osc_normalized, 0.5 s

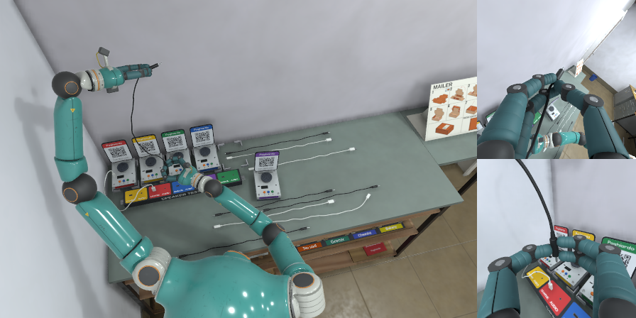R 507 346 267, 34 94 2, 94 -34 -1, 6, tips 0 -14 129, 12 8 131, -12 10 130. L 535 324 726, 73 -62 -30, -49 -77 40, 0, tips 0 4 145, 12 -8 147, -12 -1 146. Base. Camera -236 -95 1388, 59 10 -80, 16 -99 -1

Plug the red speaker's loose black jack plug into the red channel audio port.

[-0.008, -0.022, -0.019, -0.209, -0.128, -0.040, 1.00, 0.000, 0.000, 0.000, 0.000, 0.000, 0.000, 0.000, 0.000, 0.000, 0.030, 0.242, -0.502, 0.530, 0.236, 0.087, 1.00, 0.000, 0.000, 0.000, 0.000, 0.000, 0.000, 0.000, 0.000, 0.000, 0.000, 0.000, 0.000]
